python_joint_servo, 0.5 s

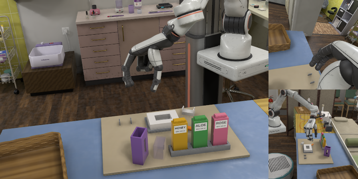R joints 60 28 84 -65 71 96, 290 -665 1038, 12 -25 -96, -85 -52 3, 75, tips 21 18 177, 34 114 178, 9 114 178, -14 57 94, -31 55 85. Torso joints 517. Base. Camera 1193 -1130 1516, -81 39 -44, 46 88 -7
arm.servo_j([1.039, 0.491, 1.472, -1.136, 1.231, 1.672])
arm.gripper.move(0.075)
arm.move_thumb(0.021, 0.018, 0.177)
arm.move_index(0.034, 0.114, 0.178)
arm.move_middle(0.009, 0.114, 0.178)
arm.move_ring(-0.014, 0.057, 0.094)
arm.move_little(-0.031, 0.055, 0.085)
torso.move(0.517)
base.move(0.000, 0.000, 0.000)

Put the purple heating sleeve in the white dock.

arm.servo_j([0.918, 0.850, 0.997, -1.286, 1.449, 1.438])
arm.move_middle(0.009, 0.115, 0.178)
arm.move_little(-0.030, 0.055, 0.085)
